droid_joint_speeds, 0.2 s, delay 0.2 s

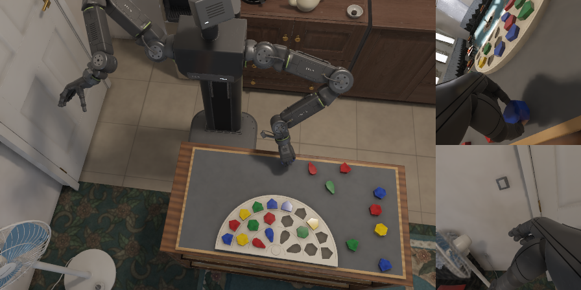R joints 30 139 -21 140 -117 63 -8, 395 -458 468, 84 -10 -53, -15 -99 -6, 81, tips 13 -10 103, 18 89 104, 3 90 105, -11 90 102, -24 88 86. L joints 46 82 -91 133 10 -72 86, 353 355 57, -6 25 -97, -97 -25 0, 18, tips 12 -17 104, 13 -59 105, 6 -36 58, -8 -34 53, -18 -33 47. Torso joints 768. Base. Camera 976 200 1570, -40 -10 -91, -13 99 -5

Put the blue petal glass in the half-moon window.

[0.00, 0.00, 0.00, 0.00, 0.00, 0.00, 0.00, 0.00, 0.000, 0.000, 0.000, 0.000, 0.000, 0.000, 0.000, 0.000, 0.000, 0.000, 0.000, 0.000, 0.000, 0.000, 0.000, 0.02, 0.04, 0.04, 0.05, 0.06, -0.02, -0.04, 0.96, 0.000, 0.000, 0.000, 0.000, 0.000, 0.000, 0.000, 0.000, -0.006, -0.002, 0.000, -0.007, -0.005, 0.000, -0.006, 0.000, 0.000, 0.000, 0.00]
